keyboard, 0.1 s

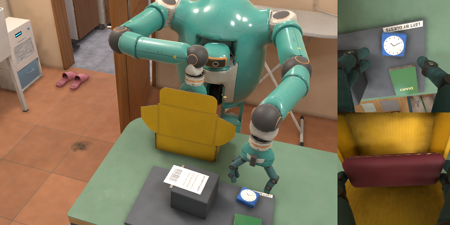R 82 725 932, -5 99 -13, 95 0 -32, 126, tips 0 -84 140, 12 83 141, -12 82 141. L 249 754 688, 0 100 0, 86 0 -51, 79, tips 0 48 146, 12 -48 147, -12 -48 147. Base. Camera 844, 1 59 81, 100 -1 0

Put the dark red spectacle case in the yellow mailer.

R> f14 s4
